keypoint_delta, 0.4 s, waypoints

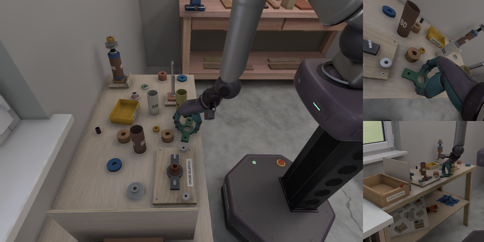R 30 558 527, -1 100 0, -94 -1 33, 44, tips 16 16 124, 24 75 126, 6 75 125, -11 43 56, -22 42 51. Base. Camera 572, 1 70 71, 100 -2 0

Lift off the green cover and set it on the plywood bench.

R500484499516500495485500506t500490500i500512500m500511500r500499502l500499501 B500500500
